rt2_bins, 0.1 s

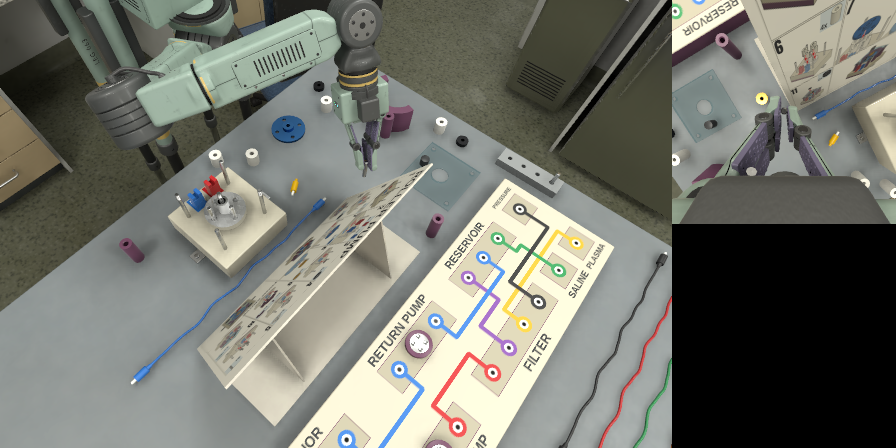R 674 -8 143, 33 -17 -93, -48 -88 0, 7. Base. Camera 938 -418 783, -29 37 -88, 75 66 3

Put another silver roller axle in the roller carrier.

0 117 113 130 127 128 121 255 128 128 128
